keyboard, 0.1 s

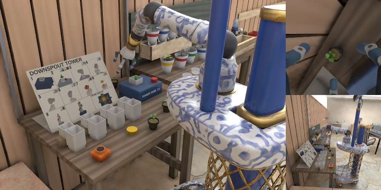R -129 573 1540, -41 87 27, 64 49 -59, 99, tips 0 -58 147, 50 29 147, -50 29 147. Base. Camera 710, 0 45 90, 100 0 0

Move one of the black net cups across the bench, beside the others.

> a13 f13 i2 q1 j1
